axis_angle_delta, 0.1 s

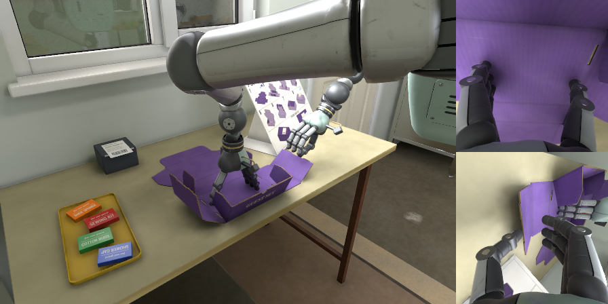R 466 -215 71, 19 65 -74, 8 74 67, 32, tips 0 -26 145, 23 25 146, 0 24 147, -23 25 146. L 530 51 17, 0 -1 -100, 20 98 0, 126, tips 0 75 145, 23 -74 147, 0 -74 147, -23 -74 147. Base. Camera 35 621 544, 59 -66 -46, -75 -66 -2

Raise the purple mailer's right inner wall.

right position: 0.4 1.4 -2.1; rotation: 0.98 -0.18 0.00 2.0; gripper: 2.3; thumb: 0.0 0.5 0.0; index: 0.0 -0.4 0.0; middle: 0.0 -0.5 0.0; ring: 0.0 -0.5 0.0
left position: -0.2 0.0 -1.1; rotation: 0.97 -0.17 -0.20 1.0; gripper: 11.7; thumb: 0.0 -0.7 0.3; index: 0.0 0.3 0.1; middle: 0.0 0.1 0.1; ring: 0.0 0.1 0.0
base: 0.0 0.0 0.0
